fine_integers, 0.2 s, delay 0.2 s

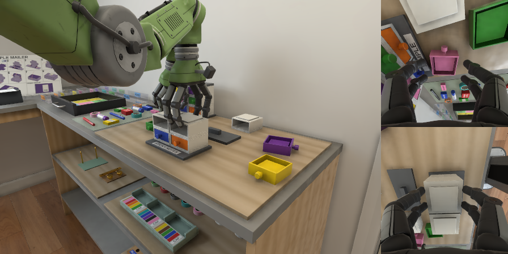R 419 -44 103, 0 0 -100, -100 2 0, 71, tips 18 -45 147, 18 42 147, -18 43 147, -18 -44 147. L 569 220 69, 7 28 -96, -97 23 0, 72, tips 18 44 147, 18 -44 147, -18 -44 147, -18 44 147. Base. Camera 9 -479 275, 66 69 -32, 72 -70 -2
41907,-4387,10300,-21958,22440,-39,7122,1840,-4477,14677,1842,4245,14699,-1842,4277,14694,-1842,-4405,14674,56938,21984,6886,-18017,22705,2671,7241,1842,4429,14657,1842,-4412,14661,-1842,-4421,14666,-1842,4409,14662,0,0,0

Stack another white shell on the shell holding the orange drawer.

41885,-4434,10172,-21959,22459,-46,8050,1840,-5019,14676,1842,4746,14696,-1842,4783,14692,-1842,-4966,14672,56949,21982,6877,-18017,22703,2671,7277,1842,4453,14658,1842,-4443,14662,-1842,-4453,14667,-1842,4442,14663,-5,0,0
